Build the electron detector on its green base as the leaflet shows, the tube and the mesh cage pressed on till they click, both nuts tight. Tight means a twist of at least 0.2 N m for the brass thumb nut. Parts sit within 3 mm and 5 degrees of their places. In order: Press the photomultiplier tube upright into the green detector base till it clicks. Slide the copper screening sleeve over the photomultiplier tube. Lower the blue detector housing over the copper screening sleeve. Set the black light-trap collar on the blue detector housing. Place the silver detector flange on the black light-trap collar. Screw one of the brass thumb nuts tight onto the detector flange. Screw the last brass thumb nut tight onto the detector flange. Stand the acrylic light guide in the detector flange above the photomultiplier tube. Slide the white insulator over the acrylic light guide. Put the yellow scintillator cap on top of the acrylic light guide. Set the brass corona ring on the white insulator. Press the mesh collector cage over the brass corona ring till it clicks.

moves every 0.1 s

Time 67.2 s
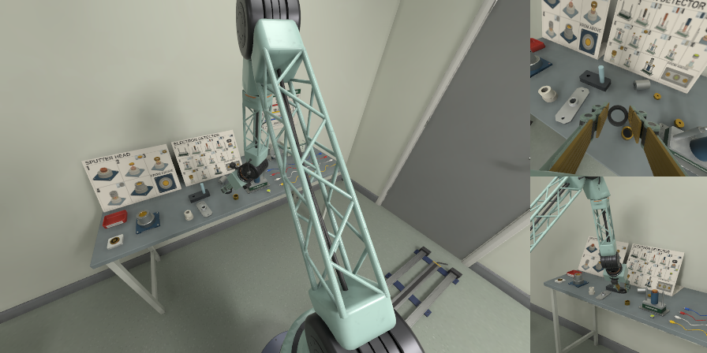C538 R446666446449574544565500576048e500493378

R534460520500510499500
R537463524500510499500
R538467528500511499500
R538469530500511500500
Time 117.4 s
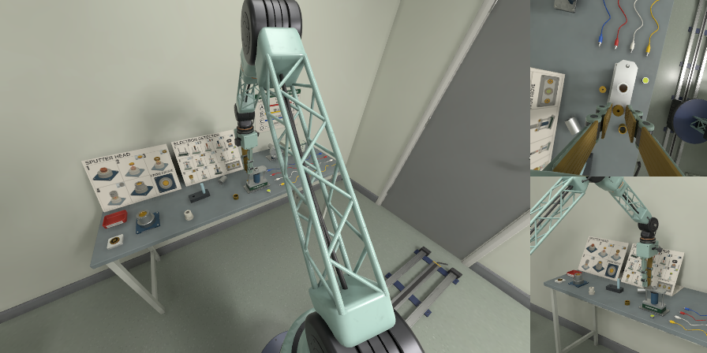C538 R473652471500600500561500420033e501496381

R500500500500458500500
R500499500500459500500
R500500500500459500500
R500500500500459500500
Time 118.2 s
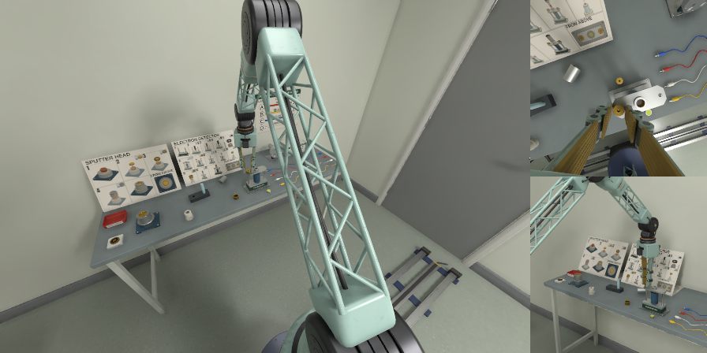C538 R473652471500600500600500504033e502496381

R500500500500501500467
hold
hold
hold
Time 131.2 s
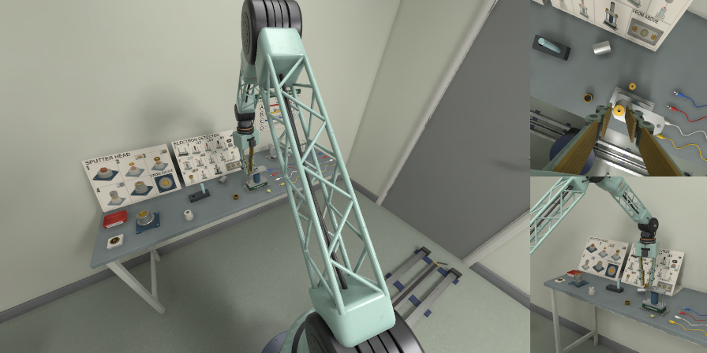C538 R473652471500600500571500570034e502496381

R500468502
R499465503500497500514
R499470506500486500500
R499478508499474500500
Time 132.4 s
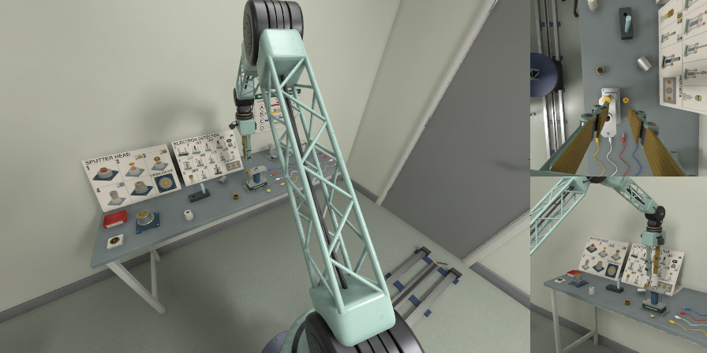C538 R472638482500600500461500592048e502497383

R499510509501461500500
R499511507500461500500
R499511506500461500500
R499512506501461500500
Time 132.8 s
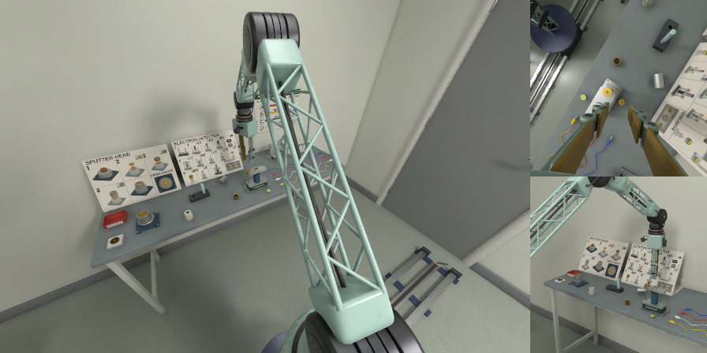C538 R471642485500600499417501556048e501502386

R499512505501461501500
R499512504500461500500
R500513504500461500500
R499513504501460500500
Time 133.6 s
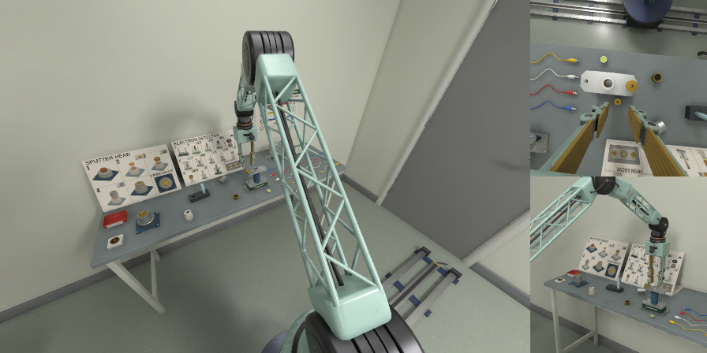C538 R471655488500600499412500452048e500510392

R500539504501494500500
R500540502
R500533501
R500521500
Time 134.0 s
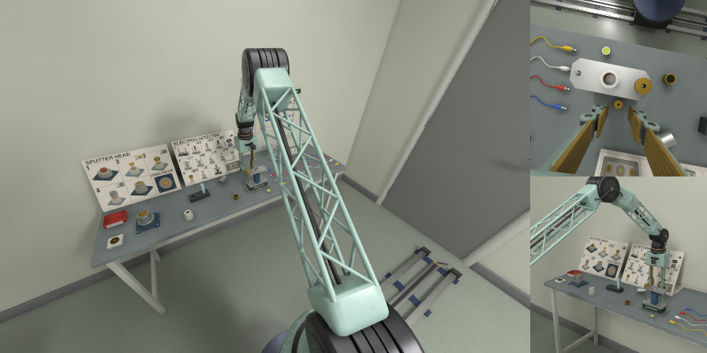C538 R471671489501600499415500447048e498518397

R500509500
hold
hold
hold
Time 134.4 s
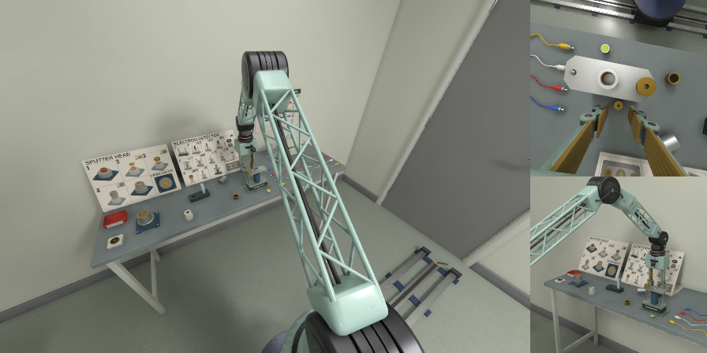C538 R471673490501600500415500447048e498519398

R500508500500500501500
R500516500
R501525500
R500527500
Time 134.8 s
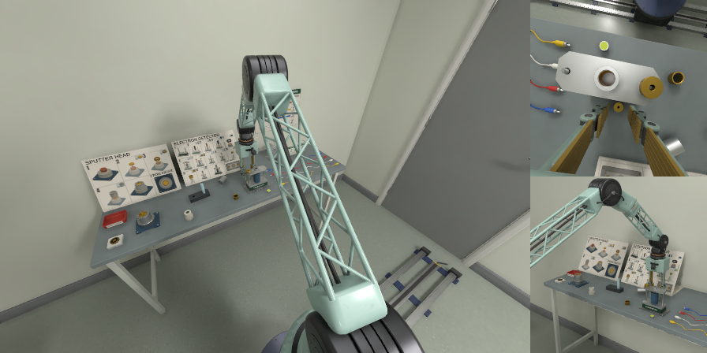C538 R471679489500600500415500447048e498522400

R500523500
R500517500
R500507500501499500500
hold
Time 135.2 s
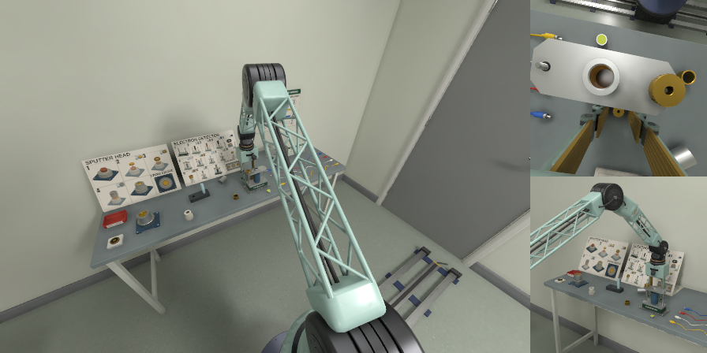C538 R471686489500600500415500447048e497527402

hold
R500500500500500500460
R500500500500500500460
R500500500500500500460
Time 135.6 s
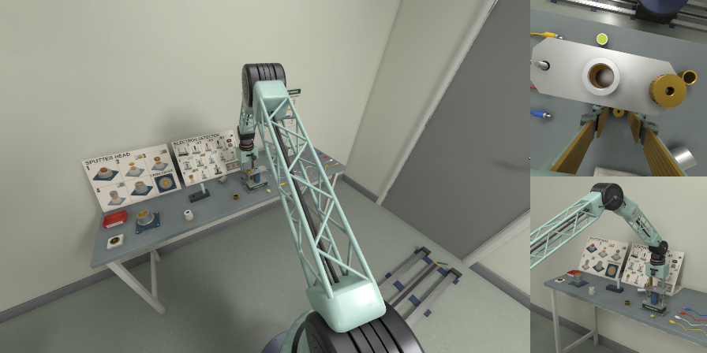C538 R471686489500600500416500446042e497527402

R500500500500500500460
R500500500500500500472
hold
hold
hold
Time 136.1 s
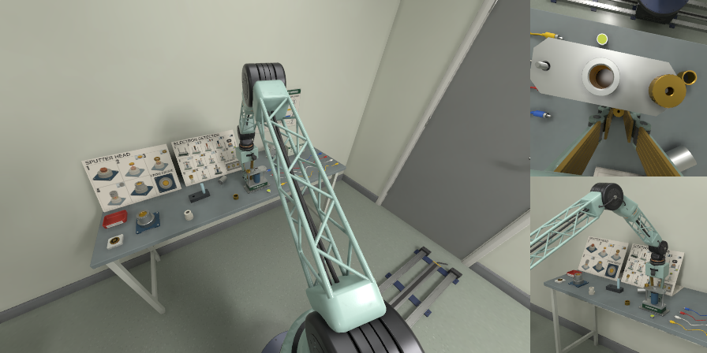C538 R471686489500600500416500446025e497526402

R500491500
R500479500
R501464500
R502455500
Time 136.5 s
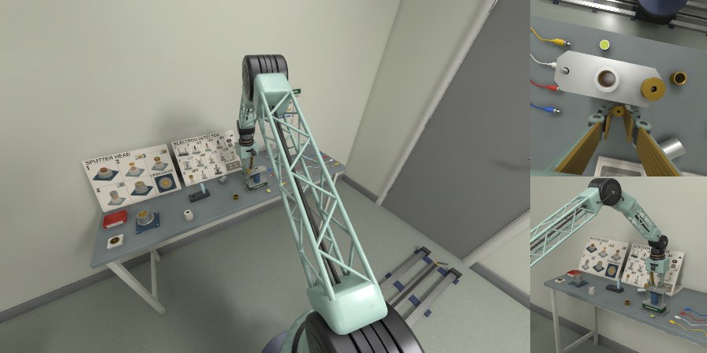C538 R471676490500600501416500446025e498521399

R504448499
R506446498499499500500
R508451499499494500500
R508459499498487500500
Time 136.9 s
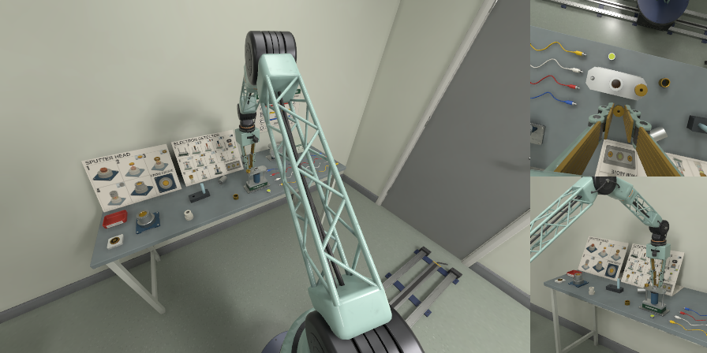C538 R474655489499600501419500442025e502509392

R508469499498475499500
R508475499499464499500
R508479499499460500500
R509480499500460500500
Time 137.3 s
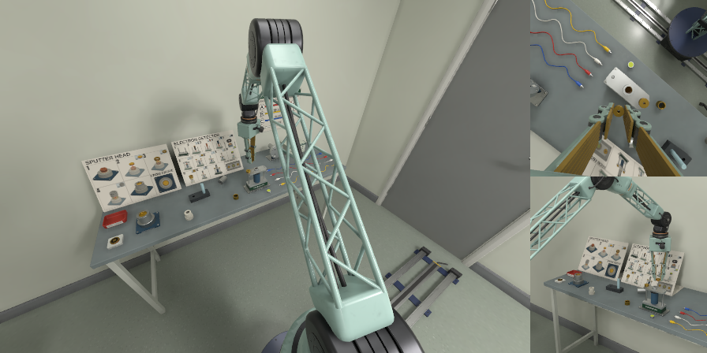C538 R477644488499600500458500409025e504503389

R510481499500460500500
R510482498500460500500
R511482498499460499500
R512482498499460499500
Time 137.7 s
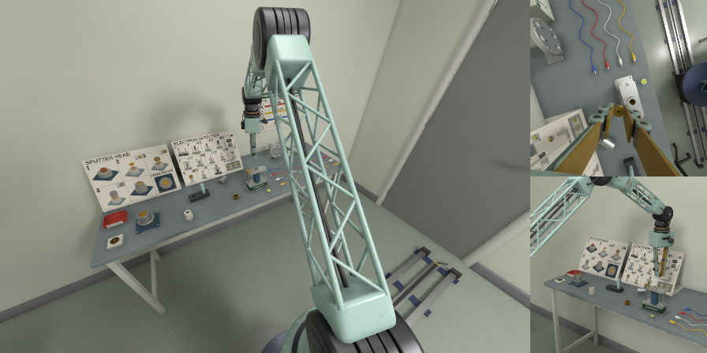C538 R481636488500600500516500401025e507499386

R513484498500460500500
R515486498500460500500
R516486497500460500500
R518488497499460499500
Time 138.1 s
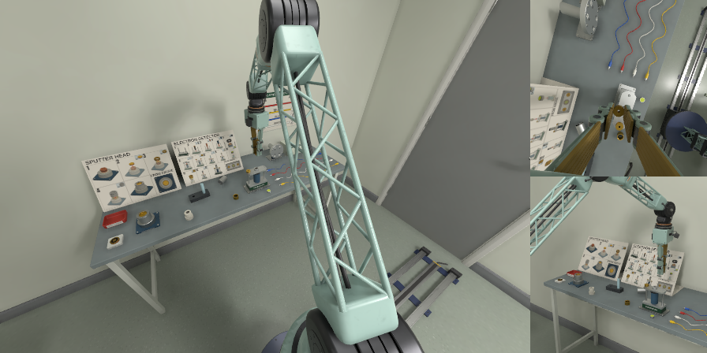C538 R488630487499600500568501427025e511495383

R519494497499460499500
R518502497499461500500
R516513497500464500500
R514524497500469500500
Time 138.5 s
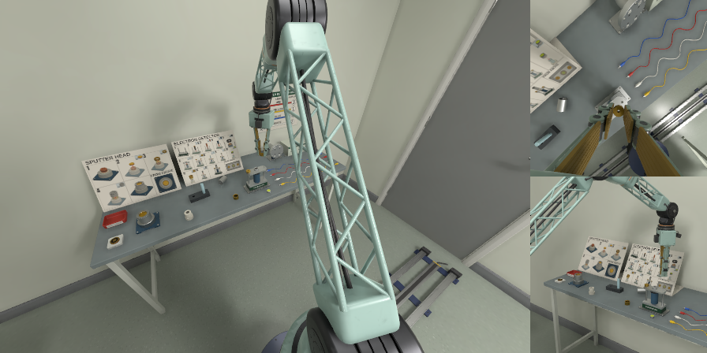C538 R495633485500600499596500473025e515494383

R509535499500482499500
R506539499500494499500
R502533500
R501521500
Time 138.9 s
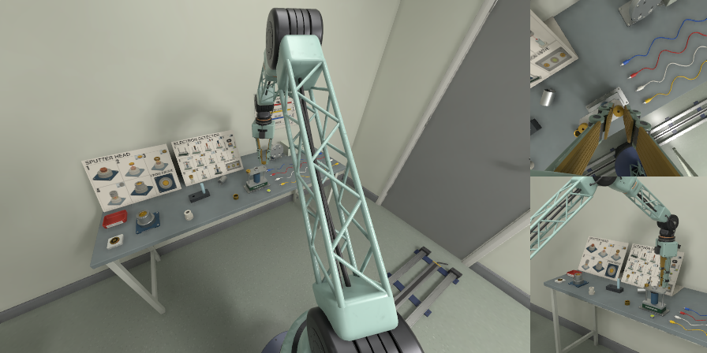C538 R497647485500600499599499483025e515499388

R500509499
hold
hold
hold
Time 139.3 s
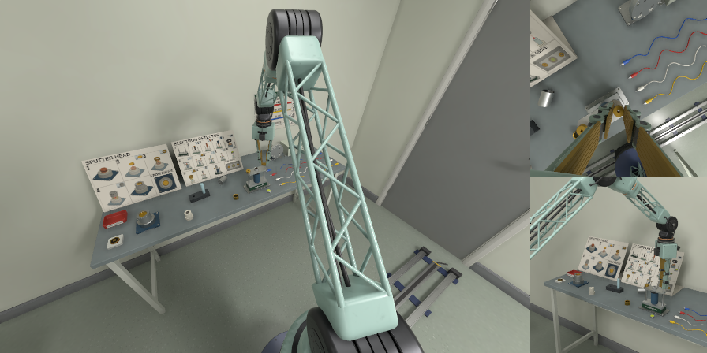C538 R497648485500600499599499483025e515500388

R500503500500499500500
R500505500
R500506500
R500505500
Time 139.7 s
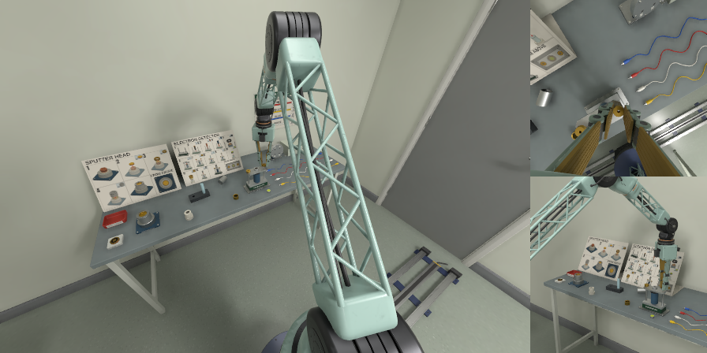C538 R497650485501600499599499484025e515500389

R500504500
R500504501
R500503501
hold
hold
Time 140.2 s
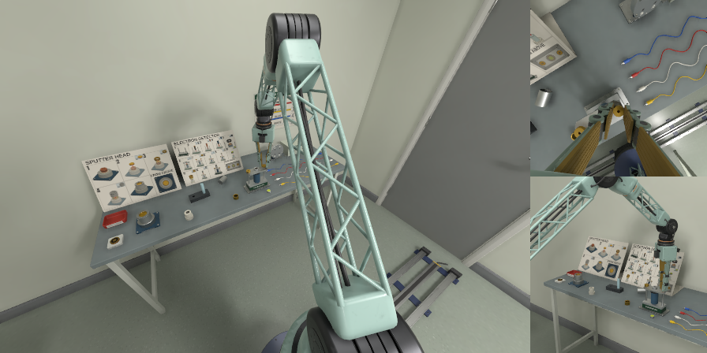C538 R497651485500600499599499484025e515501389

R500501501500517500500
R500501501500535500500
R500501501501543500500
R500501501501543500500
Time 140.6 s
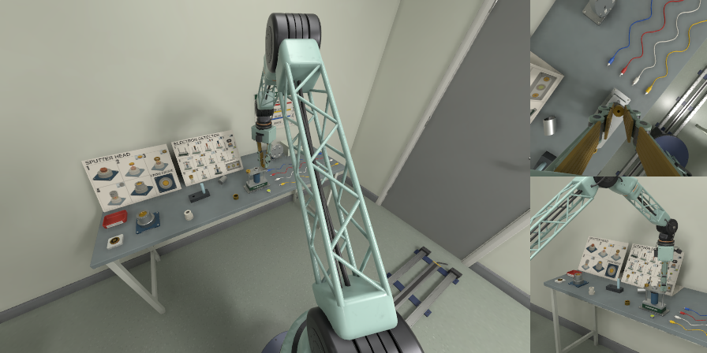C538 R497651485500600500581500441025e515501389

R500501501501543500500
R500501501500543500500
R500501501500543500500
R500501501500543500500
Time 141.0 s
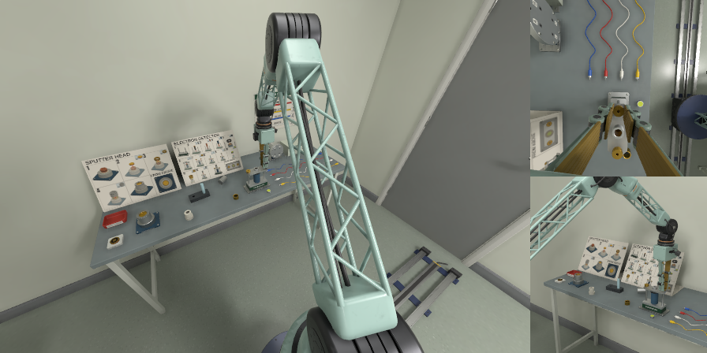C538 R497652485500600499531499405025e515501389

R500501501500544500500
R500501501500544500500
R500501501500543500500
R500501501500543500500
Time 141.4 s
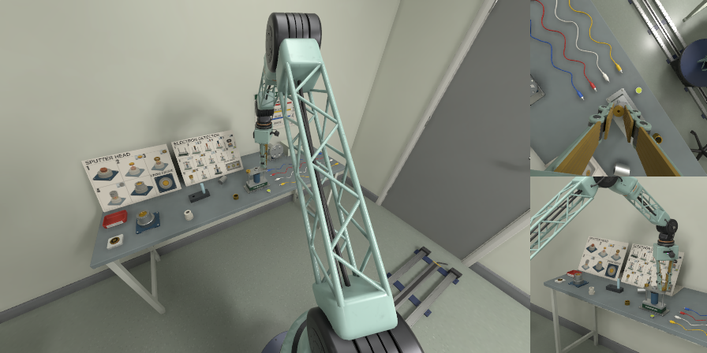C538 R497652485500600499469499405025e515501389

R500501501500543500500
R500501501500543500500
R500501501500542500500
R500501501500541500500
